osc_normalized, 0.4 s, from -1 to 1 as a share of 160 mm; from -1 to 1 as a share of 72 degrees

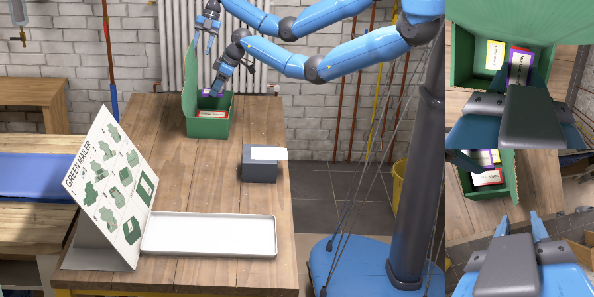R 687 -393 207, 29 43 -85, 96 -13 27, 45. L 635 -206 121, 44 -5 -90, -12 -99 0, 48. Base. Camera 644 1732 1008, -2 -86 -51, -100 2 0

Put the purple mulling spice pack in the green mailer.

[0.000, 0.000, 0.000, 0.000, 0.000, 0.000, 0.05, 0.018, -0.004, -0.316, 0.000, 0.000, 0.000, 0.38, 0.000, 0.000, 0.000]
